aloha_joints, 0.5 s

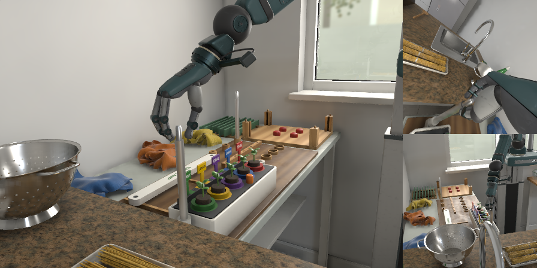R joints 34 64 58 17 -1, 704 -420 265, 5 -4 -100, 83 -55 6, 22, tips 15 28 125, 21 66 125, 4 65 125. Torso joints 824. Base. Camera 1188 -27 427, -79 -56 -26, -57 82 -4
[0.596, 1.119, 1.009, 0.305, -0.019, 0.23, 0.015, 0.028, 0.125, 0.021, 0.066, 0.125, 0.004, 0.065, 0.125, 0.824, 0.000, 0.000, 0.000]

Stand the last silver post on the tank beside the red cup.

[0.612, 1.001, 1.084, 0.347, -0.017, 0.23, 0.015, 0.028, 0.124, 0.021, 0.065, 0.125, 0.004, 0.065, 0.125, 0.824, 0.000, 0.000, 0.000]
